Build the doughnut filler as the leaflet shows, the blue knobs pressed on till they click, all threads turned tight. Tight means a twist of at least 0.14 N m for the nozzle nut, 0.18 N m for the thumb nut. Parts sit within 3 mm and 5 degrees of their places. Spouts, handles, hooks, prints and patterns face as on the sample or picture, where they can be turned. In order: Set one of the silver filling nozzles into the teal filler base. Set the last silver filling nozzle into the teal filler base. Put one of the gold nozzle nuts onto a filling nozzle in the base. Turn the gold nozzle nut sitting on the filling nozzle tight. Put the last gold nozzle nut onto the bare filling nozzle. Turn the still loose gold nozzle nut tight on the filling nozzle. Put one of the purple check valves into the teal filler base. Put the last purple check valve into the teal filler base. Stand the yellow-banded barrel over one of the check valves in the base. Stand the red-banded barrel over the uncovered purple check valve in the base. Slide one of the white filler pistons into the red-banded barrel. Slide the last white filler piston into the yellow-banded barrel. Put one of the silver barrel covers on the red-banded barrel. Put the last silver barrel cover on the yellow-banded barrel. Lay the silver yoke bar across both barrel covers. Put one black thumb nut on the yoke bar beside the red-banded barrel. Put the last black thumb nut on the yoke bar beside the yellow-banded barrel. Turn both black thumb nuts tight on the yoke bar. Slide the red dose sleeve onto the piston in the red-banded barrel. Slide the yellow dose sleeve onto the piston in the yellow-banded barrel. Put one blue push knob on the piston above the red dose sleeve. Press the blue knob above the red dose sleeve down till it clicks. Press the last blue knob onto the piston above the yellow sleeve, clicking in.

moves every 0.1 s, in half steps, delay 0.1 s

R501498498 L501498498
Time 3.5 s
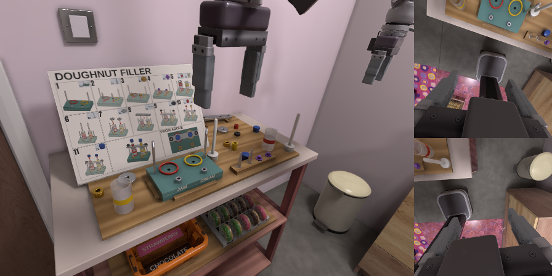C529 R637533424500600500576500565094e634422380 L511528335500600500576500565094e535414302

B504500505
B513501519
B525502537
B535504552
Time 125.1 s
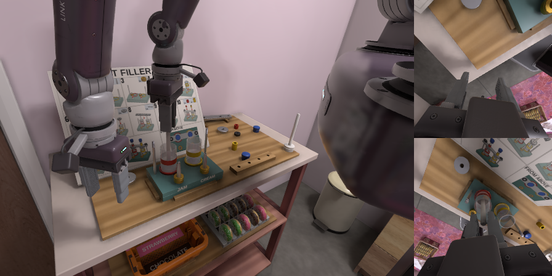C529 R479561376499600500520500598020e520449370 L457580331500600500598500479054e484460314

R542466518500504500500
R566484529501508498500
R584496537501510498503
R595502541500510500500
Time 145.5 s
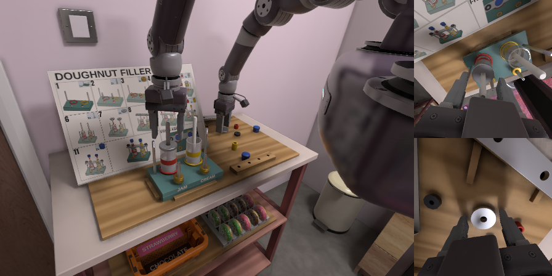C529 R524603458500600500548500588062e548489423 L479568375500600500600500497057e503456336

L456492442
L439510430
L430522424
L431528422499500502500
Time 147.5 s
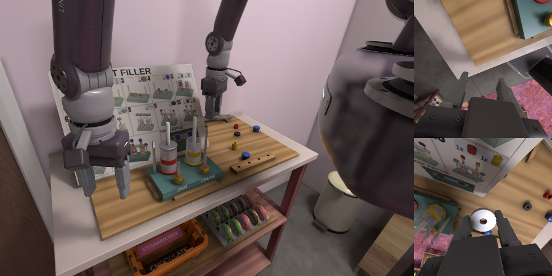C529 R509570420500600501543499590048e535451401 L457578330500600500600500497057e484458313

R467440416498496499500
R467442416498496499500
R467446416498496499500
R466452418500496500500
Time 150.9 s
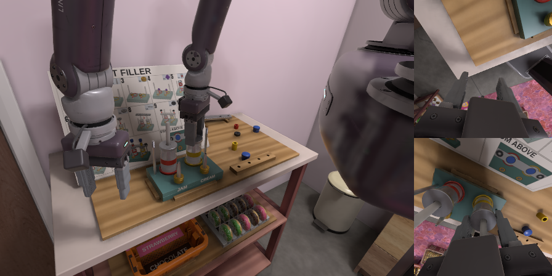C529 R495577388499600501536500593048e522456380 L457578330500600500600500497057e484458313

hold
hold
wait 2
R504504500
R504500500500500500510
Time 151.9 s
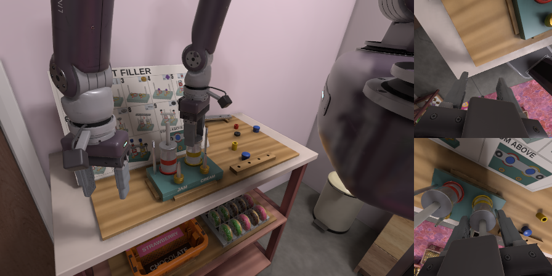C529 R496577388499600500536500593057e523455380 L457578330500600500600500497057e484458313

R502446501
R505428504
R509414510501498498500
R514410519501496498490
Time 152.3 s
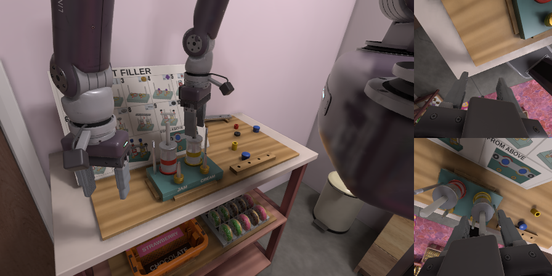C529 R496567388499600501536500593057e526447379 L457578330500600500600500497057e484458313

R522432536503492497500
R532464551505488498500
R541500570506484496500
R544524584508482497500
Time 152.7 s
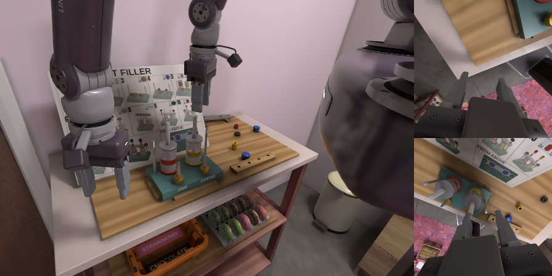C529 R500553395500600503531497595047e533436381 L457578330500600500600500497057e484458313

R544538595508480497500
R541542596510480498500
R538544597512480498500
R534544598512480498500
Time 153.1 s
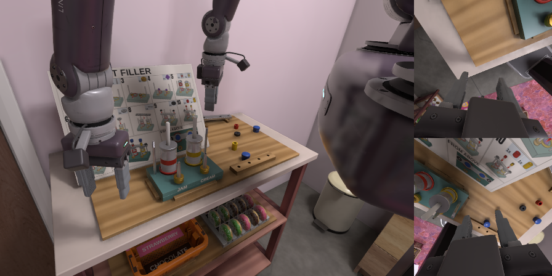C529 R509561417501600509515491598047e536444396 L457578330500600500600500497057e484458313

R530544598510478498500
R523544602511478500500
R518544604511480500500
R515542602511480500500
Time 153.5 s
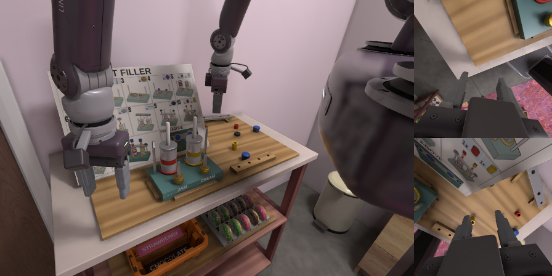C529 R514570435500599515502485599047e538452406 L457578330500600500600500497057e484458313

R511542605513478501500
R507542605513478501500
R501542603513480501500
R497542603512480503500
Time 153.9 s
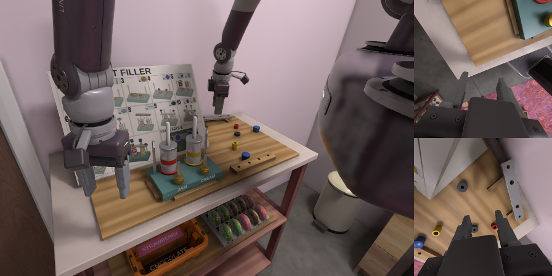C529 R516580460497598522485478597047e543468419 L457578330500600500600500497057e484458313

R495542602510480502500
R492542595510482502500
R492540575510486502500
R492534549507490503500
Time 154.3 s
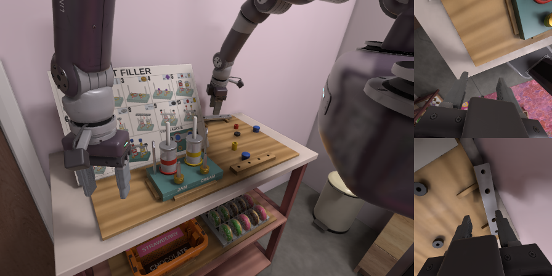C529 R514589478493596526474473593047e546483424 L457578330500600500600500497057e484458313

R496520524
hold
hold
hold
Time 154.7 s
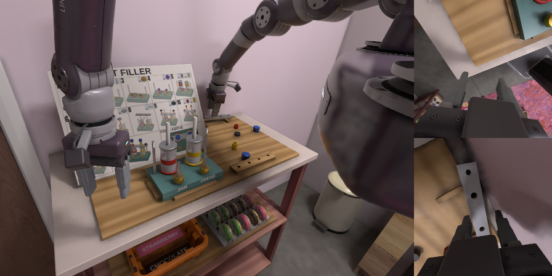C529 R513593485491596528470471591047e549494424 L457578330500600500600500497057e484458313

hold
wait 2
R500496496
hold
hold
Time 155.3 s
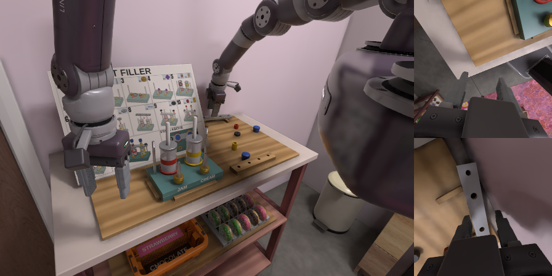C529 R513593485491595528470470591047e548494424 L457578330500600500600500497057e484458313

hold
R502512496
R502526496
R502534494
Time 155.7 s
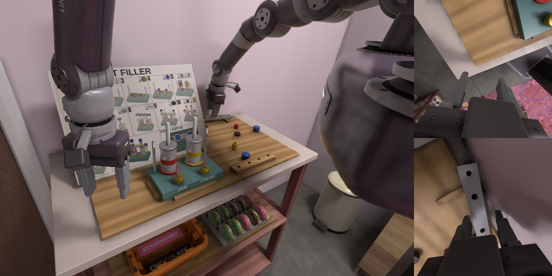C529 R513596485491596528470470591047e549498423 L457578330500600500600500497057e484458313

R502530496
R502520496
R501506498
hold
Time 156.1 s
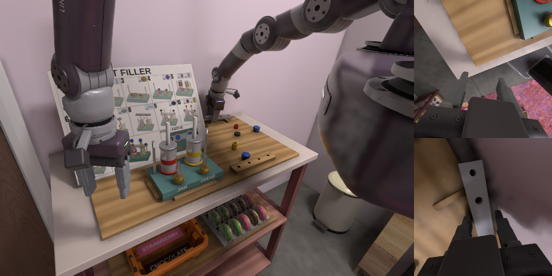C529 R513601485491595528470470591047e550505422 L457578330500600500600500497057e484458313

hold
R502498496500500500460
R502498496500500500460
R502496496500500500460
R502496496500500500490
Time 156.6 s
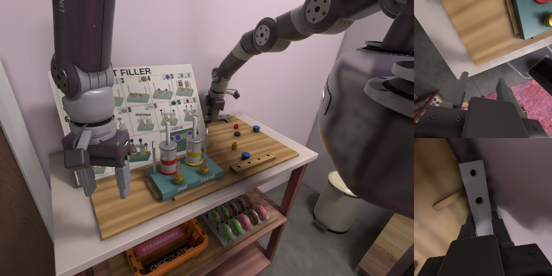C529 R513601485491596528470470591034e550505422 L457578330500600500600500497057e484458313

R502494496500500500490
R502482496500500500490
R502466496
R501444492
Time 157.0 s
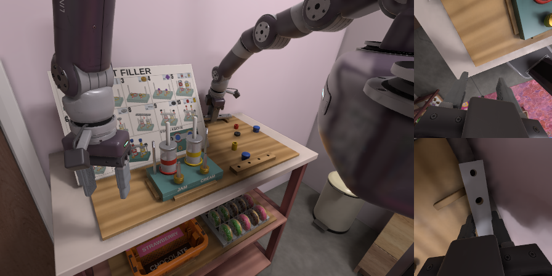C529 R513599485491596528470470591034e549501423 L457578330500600500600500497057e484458313

R505424485
R505406474
R506396466500498500500
R505392463
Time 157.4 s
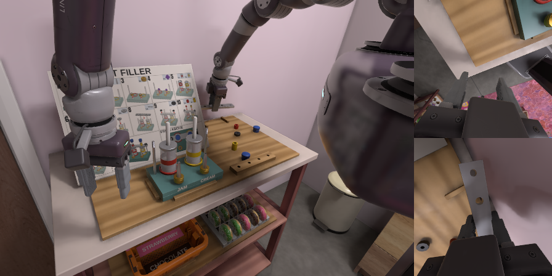C529 R513581480490595529470470590034e547476424 L457578330500600500600500497057e484458313

R505390463498498499500
R503390464498496499500
R503392464
R501394463
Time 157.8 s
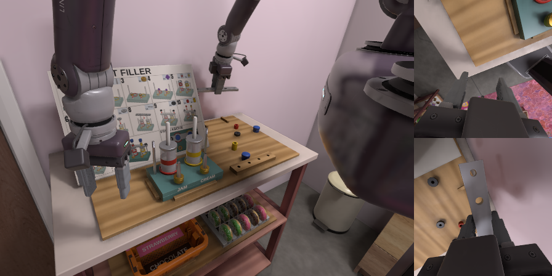C529 R514559473490595528468470590034e549453418 L457578330500600500600500497057e484458313

R500394465498498499500
R500396465
R498400464500496500500
R496424459
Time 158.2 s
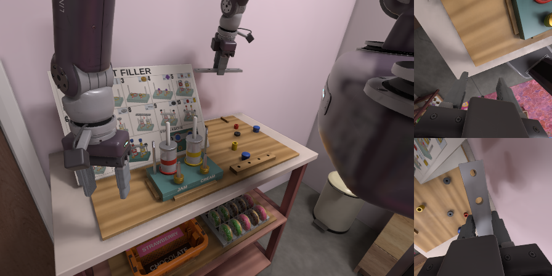C529 R514540467489595528467470590034e551439412 L457578330500600500600500497057e484458313

R495452450498496499500
R489482430498494499500
R484506412500494500500
R476520400500492500500
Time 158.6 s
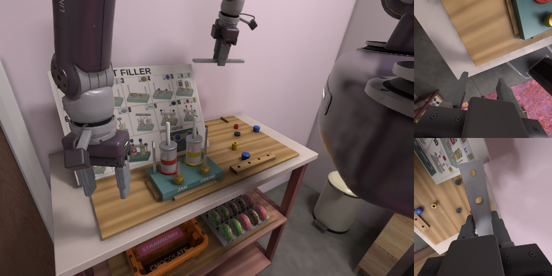C529 R512533452488595528464470588034e552428401 L457578330500600500600500497057e484458313

R471524396500492500500
R467524396498492499500
R464526397498492499500
R461526398500492500500
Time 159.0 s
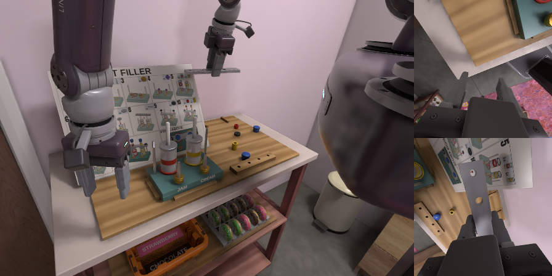C529 R505539431488595527458470586034e546428391 L457578330500600500600500497057e484458313

R461526400499492502500
R459526399497492501500
R458526401498492499500
R460526402500490500500
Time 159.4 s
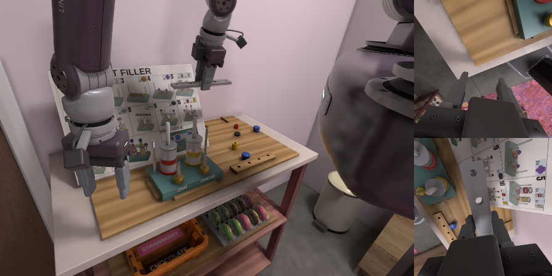C529 R497545410486595526454470584034e540431380 L457578330500600500600500497057e484458313

R461526400499490502500
R463524403499492502500
R468524408497492501500
R477520422
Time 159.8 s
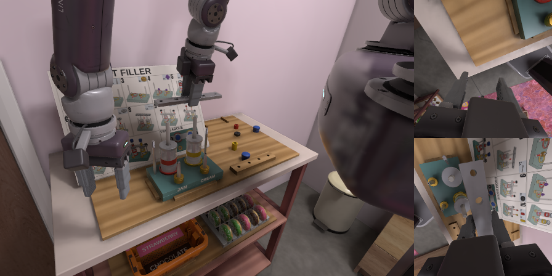C529 R490549392484595526450470581034e536435371 L457578330500600500600500497057e484458313

R483514443500496500500
R492506468500496500500
hold
hold
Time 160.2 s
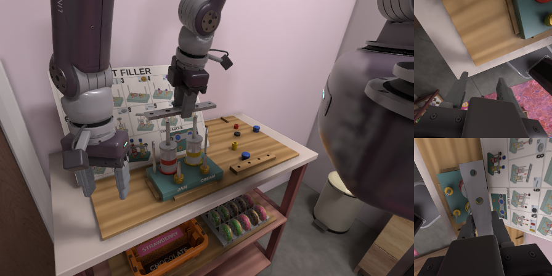C529 R487552381484596525447470579034e533438364 L457578330500600500600500497057e484458313

R502498501
hold
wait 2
R502498501
hold
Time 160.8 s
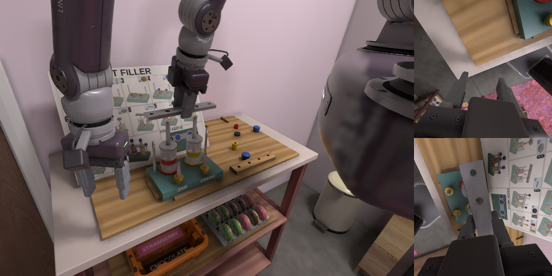C529 R487552382484596525447470579034e533438364 L457578330500600500600500497057e484458313

hold
hold
R504508502
R504518502
R502522501499502502500
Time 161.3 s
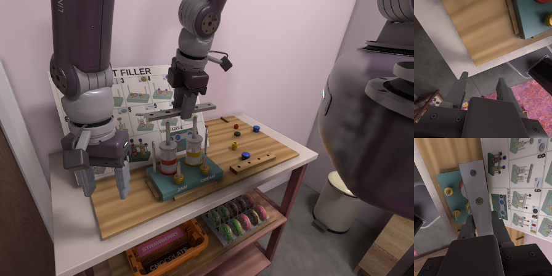C529 R487555382484596525447471579034e532440364 L457578330500600500600500497057e484458313

R502520501
R502518501
R504518500
R503526499
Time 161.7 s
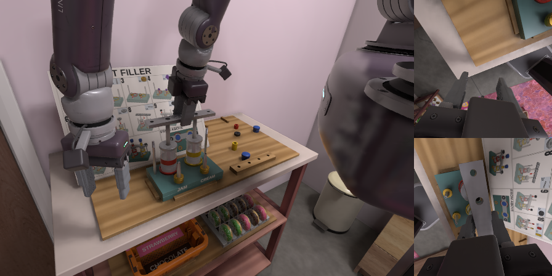C529 R487559382483596524448470580034e531444365 L457578330500600500600500497057e484458313

R503538499
R503540499
R503534499
R503518499
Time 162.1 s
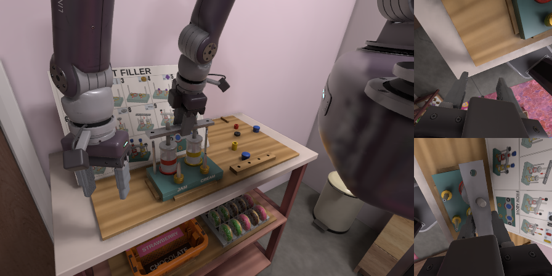C529 R487568382484596524448471580034e529451365 L457578330500600500600500497057e484458313

R503504499
R504498500
hold
hold
hold
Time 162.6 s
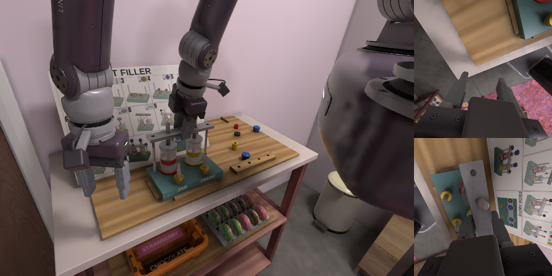C529 R487568382483596524448470580034e529452365 L457578330500600500600500497057e484458313

R502500501
R502502501
R503504499
R503506499
R503506499
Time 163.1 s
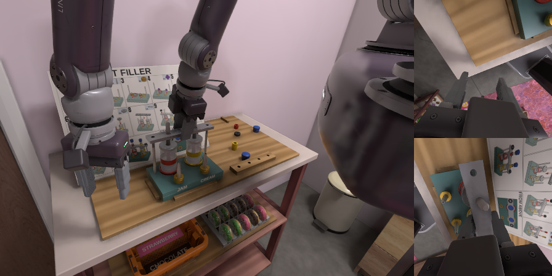C529 R487570382483596524448470580034e529453365 L457578330500600500600500497057e484458313

R503506499
hold
hold
hold
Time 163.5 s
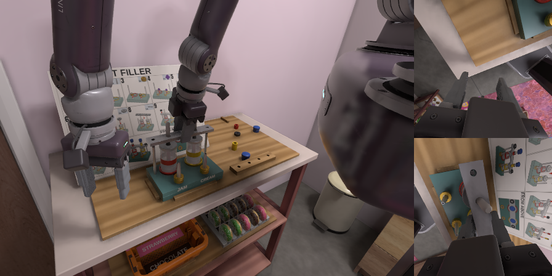C529 R487571382483596524448470580034e528454365 L457578330500600500600500497057e484458313

R502506501
R502514501
R504520500
R504516500
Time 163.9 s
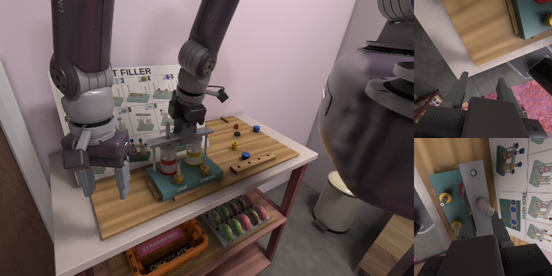C529 R487574382483596524448470580034e528457365 L457578330500600500600500497057e484458313

R503508499500498500500
hold
hold
hold
hold
